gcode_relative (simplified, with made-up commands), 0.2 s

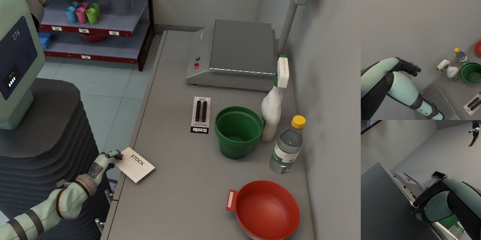R 322 -73 6, 35 66 -67, 31 59 74, 5, tips 13 31 104, 17 46 105, 3 50 105. L 517 162 567, 0 0 -100, -100 0 0, 81, tips 13 10 103, 18 -89 104, 3 -90 105. Camera 594 -580 820, -9 65 -76, 99 14 0

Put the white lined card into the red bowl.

T1 G91 G1 X2.9 Y4.5 Z19.3 A0.0 B0.0 C0.0 S0.0
